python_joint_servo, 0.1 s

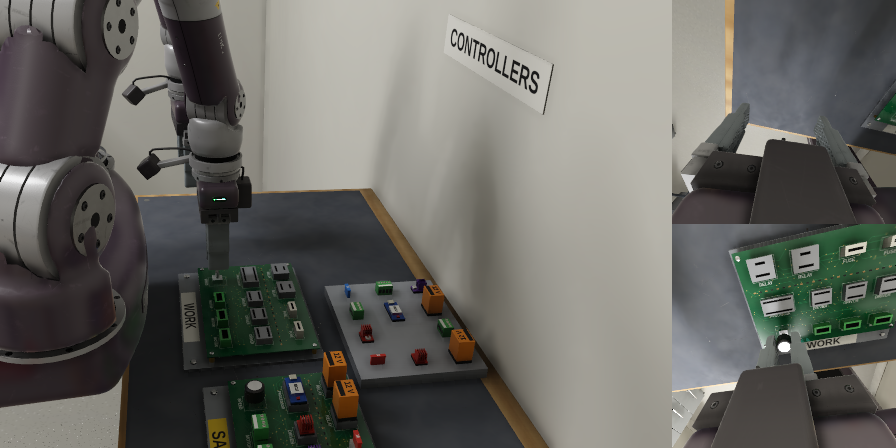R joints -58 25 22 106 -1 27 63, 254 115 58, 0 -1 -100, -7 -100 1, 21. L joints 42 1 30 127 -1 22 -41, 244 357 97, 0 0 -100, 0 -100 0, 94. Torso joints 661. Base. Camera 126 -764 540, 29 85 -43, 95 -29 7
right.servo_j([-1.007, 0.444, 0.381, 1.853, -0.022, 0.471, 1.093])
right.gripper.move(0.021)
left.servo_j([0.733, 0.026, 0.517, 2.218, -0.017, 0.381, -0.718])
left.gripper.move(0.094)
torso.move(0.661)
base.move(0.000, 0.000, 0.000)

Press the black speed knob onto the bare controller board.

right.servo_j([-1.002, 0.439, 0.384, 1.856, -0.005, 0.466, 1.200])
right.gripper.move(0.000)
